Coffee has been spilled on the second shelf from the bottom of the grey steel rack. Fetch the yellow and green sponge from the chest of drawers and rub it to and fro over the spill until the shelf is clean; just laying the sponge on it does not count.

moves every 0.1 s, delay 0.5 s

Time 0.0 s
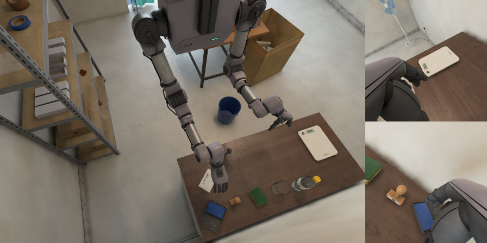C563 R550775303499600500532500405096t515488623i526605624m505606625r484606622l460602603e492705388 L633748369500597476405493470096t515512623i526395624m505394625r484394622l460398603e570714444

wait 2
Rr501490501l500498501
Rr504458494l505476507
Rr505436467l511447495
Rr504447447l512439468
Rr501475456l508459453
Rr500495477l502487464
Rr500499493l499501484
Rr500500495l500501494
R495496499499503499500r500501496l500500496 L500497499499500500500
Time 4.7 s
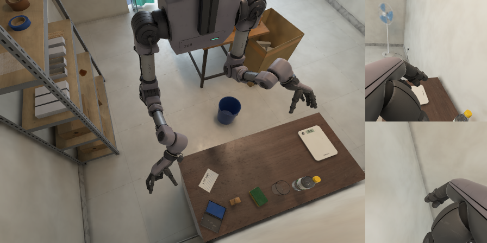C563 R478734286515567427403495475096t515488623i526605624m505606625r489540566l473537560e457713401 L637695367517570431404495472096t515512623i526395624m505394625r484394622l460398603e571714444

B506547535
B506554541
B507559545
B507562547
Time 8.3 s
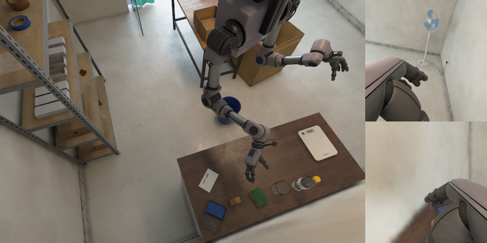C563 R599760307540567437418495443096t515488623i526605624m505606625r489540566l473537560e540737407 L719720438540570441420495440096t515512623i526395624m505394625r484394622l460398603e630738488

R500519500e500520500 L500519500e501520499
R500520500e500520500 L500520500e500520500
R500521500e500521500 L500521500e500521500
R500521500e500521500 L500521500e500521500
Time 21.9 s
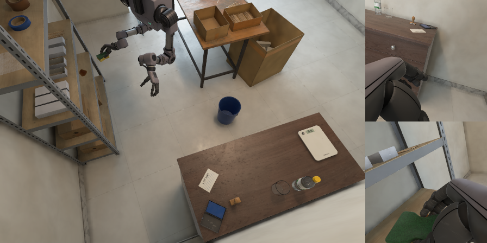C563 R321823582437557448434495575039t514517625i523571625m505572627r489540564l473538559e418801654 L435790461449570451427495568096t515512623i526395624m505394625r484394622l460398603e469808559

R500518500e500520500 L500518500e499519499
R500519500e500520500 L500519500e500520499
R500520500e500520500 L500520500e500520500
R500520500e500520500 L500520500e500520500
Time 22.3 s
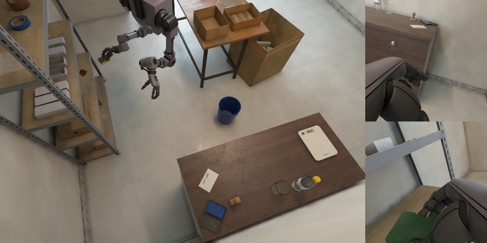C563 R321832582437557448434495575039t514517625i523571625m505572627r489540564l473538559e418810654 L435799461449570451427495568096t515512623i526395624m505394625r484394622l460398603e469817559

R500520500e500520500 L500520500e500520500
R500520500e500520500 L500520500e500520500
R500520500e500520500 L500520500e500520500
R500520500e500520500 L500520500e500520500
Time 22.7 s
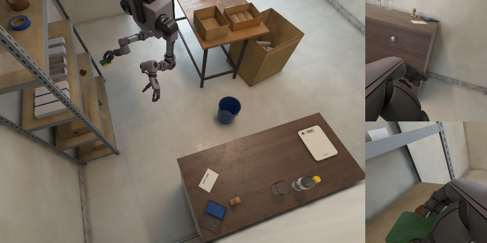C563 R321840582437557448434495575039t514517625i523571625m505572627r489540564l473538559e418819654 L435808461449570451427495568096t515512623i526395624m505394625r484394622l460398603e469826558

R500520500e500520500 L500520500e500520500
R500520500e500520500 L500520500e500520500
R500519500e500520500 L500519500e499520499
R500515500e500520500 L500516500e498520497
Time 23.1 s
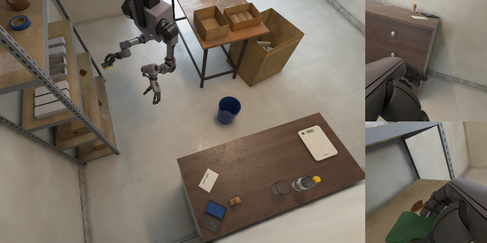C563 R321849582437557448434495575039t514517625i523571625m505572627r489540564l473538559e418828654 L435817461449570451427495568096t515512623i526395624m505394625r484394622l460398603e469835558

R500512500e500518500 L500512500e496518496
R500509500e500512500 L500508500e498512498
Re500504500 L500504500e500504500
R500502500
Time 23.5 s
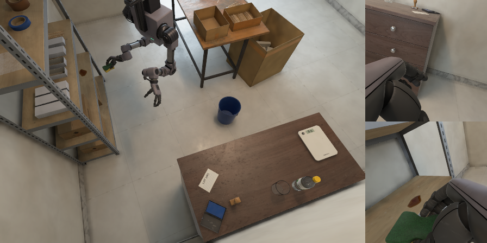C563 R321858582437557448434495575039t514517625i523571625m505572627r489540564l473538559e418837654 L435826461449570451427495568096t515512623i526395624m505394625r484394622l460398603e469843559

hold
hold
hold
R487504499500502500500
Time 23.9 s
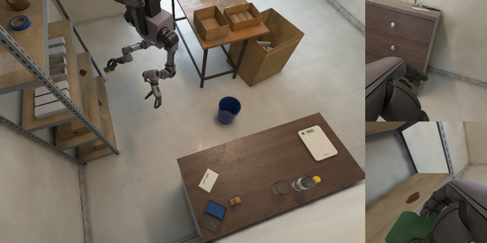C563 R321864583437557448434495575039t514517625i523571625m505572627r489540564l473538559e418844654 L435831461449570451427495568096t515512623i526395624m505394625r484394622l460398603e468851557

R473508498501504499500
R462510496501505499500
R456512496501506499500
R455513496501507499500
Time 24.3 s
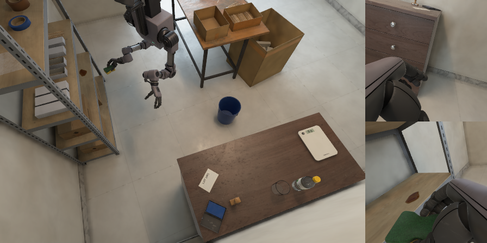C563 R321864583437557448434495575039t514517625i523571625m505572627r489540564l473538559e418844654 L435831462449570451427495568096t515512623i526395624m505394625r484394622l460398603e468851557

R456513496501507499500
R455513496501507498500
R454513496502507498500
R455513496502508499500
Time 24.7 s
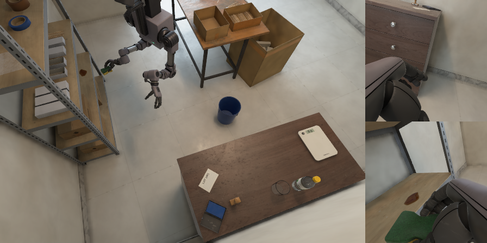C563 R311867582435558451438496578039t514517625i523571625m505572627r489540564l473538559e404848654 L435831462449570451427495568096t515512623i526395624m505394625r484394622l460398603e468851557

R456513496501508499500
R456513496501505499500
R456513496
R457513497500500499500
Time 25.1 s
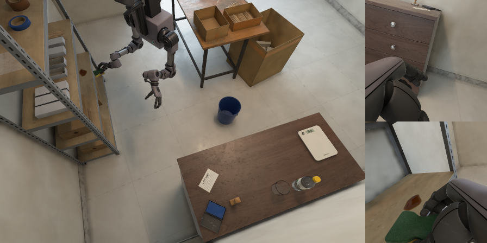C563 R290873580431559459446496584039t514517625i523571625m505572627r489540564l473538559e381850648 L435831462449570451427495568096t515512623i526395624m505394625r484394622l460398603e468851557

R462511498
R468510498
R477508497
R488505498
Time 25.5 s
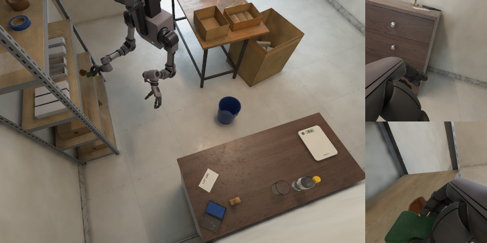C563 R270879579428561467455494589039t514517625i523571625m505572627r489540564l473538559e364847638 L435831461449570451427495568096t515512623i526395624m505394625r484394622l460398603e468851558

R497501500
hold
hold
hold
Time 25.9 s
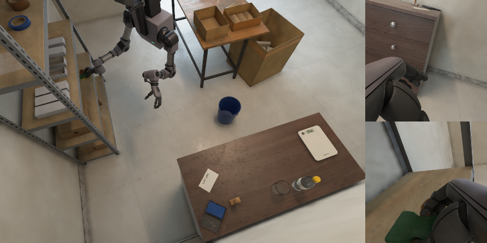C563 R253884578428561468455495589039t514517625i523571625m505572627r489540564l473538559e352842631 L435831462449570451427495568096t515512623i526395624m505394625r484394622l460398603e468851558

hold
R500500499
hold
R500500499
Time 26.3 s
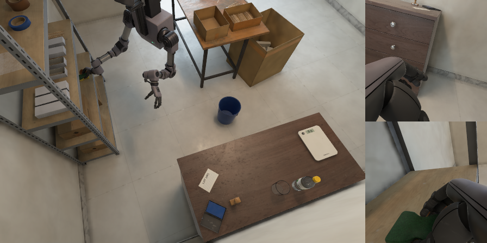C563 R250885577428562467455495589039t514517625i523571625m505572627r489540564l473538559e350841629 L435831462449570451427495568096t515512623i526395624m505394625r484394622l460398603e468851557

hold
hold
hold
R501508503
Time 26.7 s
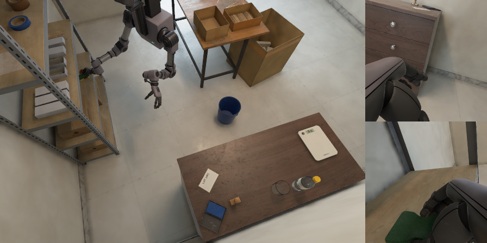C563 R249885577428562467455495589039t514517625i523571625m505572627r489540564l473538559e350841629 L435831461449570451427495568096t515512623i526395624m505394625r484394622l460398603e468851557

R501515507
R499515513
R495512520
R490507531
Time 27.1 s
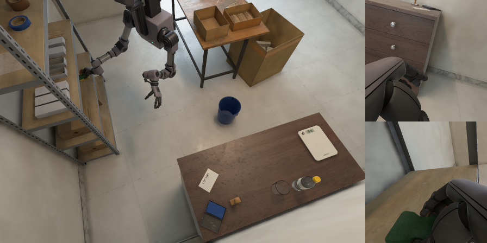C563 R249885577428562467455495589039t514517625i523571625m505572627r489540564l473538559e350841629 L435831461449570451427495568096t515512623i526395624m505394625r484394622l460398603e468851557

R487503540
R486502545t500508499
R486502546
R486501545
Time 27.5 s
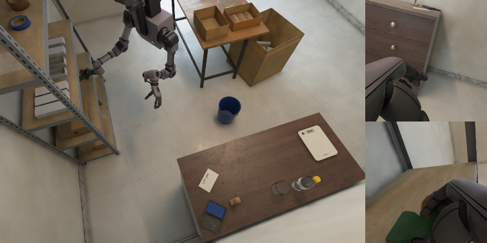C563 R250890580428562467455495589039t514517625i523571625m505572627r489540564l473538559e350841630 L435831461449570451427495568096t515512623i526395624m505394625r484394622l460398603e468851557

R486501542
R489501534
R493501523
R500501503
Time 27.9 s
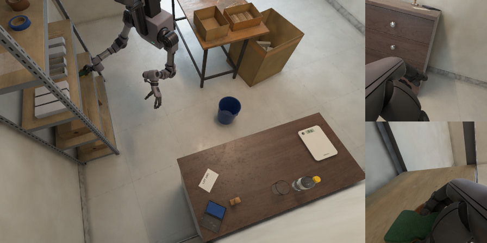C563 R244892595428561467455495589040t515516625i523571625m505571626r489540564l473538559e347839642 L435831461449570451427495568096t515512623i526395624m505394625r484394622l460398603e468851557

R507501483
R513501464
R516501451
R518501447
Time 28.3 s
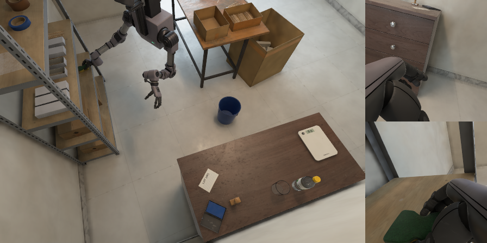C563 R238892612428561467455495589040t516516625i523571625m505571626r489540564l473538559e343834654 L435831462449570451427495568096t515512623i526395624m505394625r484394622l460398603e468851557

R517501449
R512500457
R505500469
R496501491
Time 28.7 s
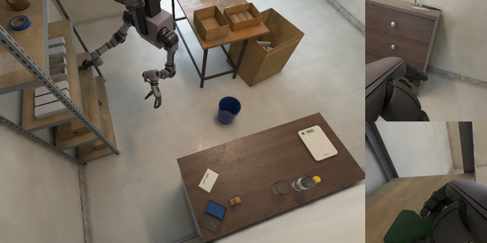C563 R240892608428562467455495589040t515517625i523571625m505572627r489540564l473538559e344836651 L434832462449570451427495568096t515512623i526395624m505394625r484394622l460398603e468851558

R489501512
R484500532
R483500545
R483500551
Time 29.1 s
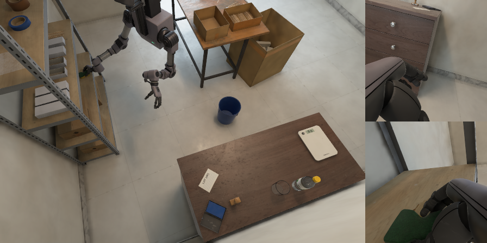C563 R246892588428562468455495589040t515517625i523571625m505572627r489540564l473538559e348840636 L435831461449570451427495568096t515512623i526395624m505394625r484394622l460398603e468851558

R484500548
R488501538
R492501525
R499501504
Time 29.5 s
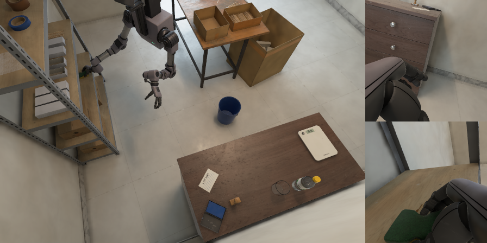C563 R242892591428562467455495589040t516517625i523571625m505571626r489540564l473538559e345838637 L435831461449570451427495568096t515512623i526395624m505394625r484394622l460398603e468851557

R506501483
R513501464
R517501452
R518501446
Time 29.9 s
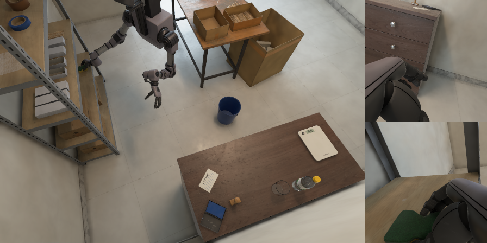C563 R236892611428561467455495589040t516517625i523571625m505571626r489540564l473538559e341834651 L435831462449570451427495568096t515512623i526395624m505394625r484394622l460398603e468851557

R517501448
R511500457
R505500469
R496500491
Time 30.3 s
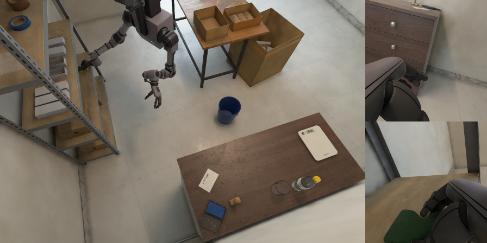C563 R237892607428562467455495589040t515517625i523571625m505572627r489540564l473538559e342835648 L434832462449570451427495568096t515512623i526395624m505394625r484394622l460398603e468851558

R489500512
R484501532
R483501546
R484500550
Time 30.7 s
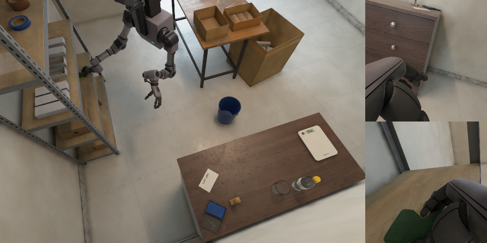C563 R243892587428562468455495589040t515517625i523571625m505572627r489540564l473538559e346839633 L435831461449570451427495568096t515512623i526395624m505394625r484394622l460398603e468851558

R485500548
R487501539
R491501526
R498500506
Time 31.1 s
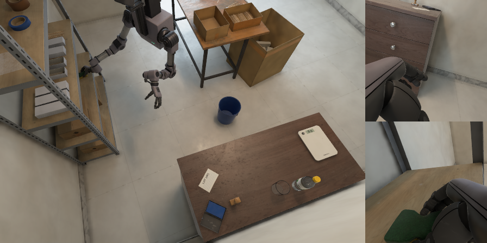C563 R240892590428562467455495589040t516517625i523571625m505571626r489540564l473538559e343837635 L435831461449570451427495568096t515512623i526395624m505394625r484394622l460398603e468851557

R506500486
R511501469
R514501458
R516501453
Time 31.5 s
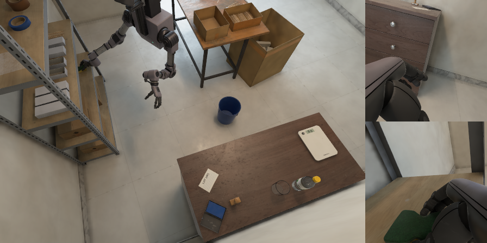C563 R233892610428562467455495589040t516516625i523571625m505571626r489540564l473538559e339833648 L435831462449570451427495568096t515512623i526395624m505394625r484394622l460398603e468851557

R515501454
R515501455
R516501454
R516501454
